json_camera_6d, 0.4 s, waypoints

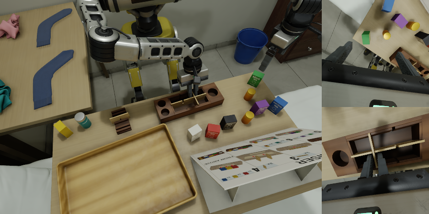R 134 -55 774, 13 70 70, -95 29 -12, 13. L 402 -172 658, 5 51 86, -76 58 -30, 110. Base. Camera 1471, -5 -51 -86
{"right": {"position": [0.134, -0.055, 0.774], "rotation": [0.286, 0.649, -0.705, -0.950, 0.291, -0.118], "gripper": 0.013}, "left": {"position": [0.402, -0.172, 0.658], "rotation": [0.649, 0.633, -0.422, -0.759, 0.578, -0.299], "gripper": 0.110}, "base": [0.000, 0.000, 0.000]}

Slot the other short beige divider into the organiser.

{"right": {"position": [0.123, -0.068, 0.748], "rotation": [0.379, 0.616, -0.691, -0.913, 0.371, -0.170], "gripper": 0.013}, "left": {"position": [0.402, -0.172, 0.657], "rotation": [0.649, 0.633, -0.422, -0.759, 0.578, -0.299], "gripper": 0.110}, "base": [0.000, 0.000, 0.000]}
